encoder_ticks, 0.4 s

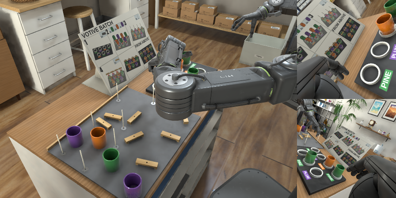R joints 82 71 -84 93 139 -52 -46, 520 -256 187, -3 44 -90, 59 73 34, 81, tips 13 -10 103, 18 89 104, 3 90 105, -11 90 102, -24 88 86. L joints 86 72 -91 118 61 -58 45, 513 279 125, 0 0 -100, -99 15 0, 70, tips 12 3 105, 20 -80 106, 5 -80 105, -8 -34 55, -18 -33 50. Torso joints 631. Base. Camera -129 807 662, 63 -46 -62, -59 -81 1
2986,2861,1089,3110,3624,1455,1530,81,13,-10,103,18,89,104,3,90,105,-11,90,102,-24,88,86,3028,2868,1013,3385,2745,1389,2564,70,12,3,105,20,-80,106,5,-80,105,-8,-34,55,-18,-33,50,631,0,0,2048

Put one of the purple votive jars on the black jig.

2987,2861,1089,3109,3623,1454,1531,81,13,-10,103,18,89,104,3,90,105,-11,90,102,-24,88,86,3017,3003,1027,3303,2823,1441,2435,70,12,3,105,20,-80,106,5,-80,105,-8,-34,56,-18,-34,49,631,0,0,2048
